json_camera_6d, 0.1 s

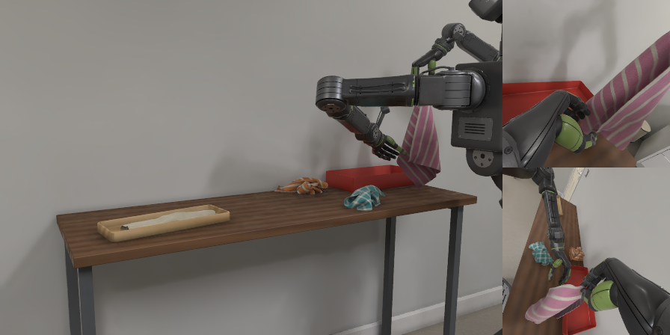R 635 -299 1735, 1 99 15, -100 0 5, 0, tips 15 46 121, 21 56 125, 4 54 124, -13 52 122, -28 53 109. L 553 -60 1739, 86 47 20, 15 15 -98, 34, tips 15 -23 124, 21 -72 125, 4 -72 125, -12 -72 122, -28 -74 109. Base. Camera 376, 0 -99 -16
{"right": {"position": [0.635, -0.299, 1.735], "rotation": [-0.050, 0.153, -0.987, -0.999, -0.001, 0.050], "gripper": 0.000, "thumb": [0.015, 0.046, 0.121], "index": [0.021, 0.056, 0.125], "middle": [0.004, 0.054, 0.124], "ring": [-0.013, 0.052, 0.122], "little": [-0.028, 0.053, 0.109]}, "left": {"position": [0.553, -0.060, 1.739], "rotation": [0.487, -0.871, -0.063, 0.145, 0.152, -0.978], "gripper": 0.034, "thumb": [0.015, -0.023, 0.124], "index": [0.021, -0.072, 0.125], "middle": [0.004, -0.072, 0.125], "ring": [-0.012, -0.072, 0.122], "little": [-0.028, -0.074, 0.109]}, "base": [0.000, 0.000, 0.000]}

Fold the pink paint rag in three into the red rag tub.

{"right": {"position": [0.634, -0.299, 1.735], "rotation": [-0.050, 0.153, -0.987, -0.999, -0.001, 0.050], "gripper": 0.000, "thumb": [0.017, 0.059, 0.115], "index": [0.020, 0.045, 0.121], "middle": [0.005, 0.050, 0.122], "ring": [-0.013, 0.052, 0.122], "little": [-0.028, 0.053, 0.109]}, "left": {"position": [0.566, -0.051, 1.742], "rotation": [0.478, -0.877, -0.055, 0.162, 0.150, -0.975], "gripper": 0.033, "thumb": [0.015, -0.022, 0.124], "index": [0.021, -0.073, 0.125], "middle": [0.004, -0.073, 0.125], "ring": [-0.012, -0.072, 0.122], "little": [-0.028, -0.074, 0.109]}, "base": [0.000, 0.000, 0.000]}
